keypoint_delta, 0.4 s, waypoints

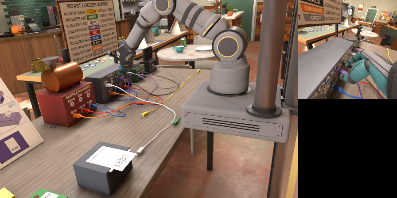R -180 336 1199, -53 82 23, 40 0 92, 15, tips 10 21 104, 13 59 105, 6 37 56. Base. Camera 448, -3 37 93, 100 8 0

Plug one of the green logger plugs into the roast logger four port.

R551471488525514510514505504t502500500i500500500m500499506 B500500500
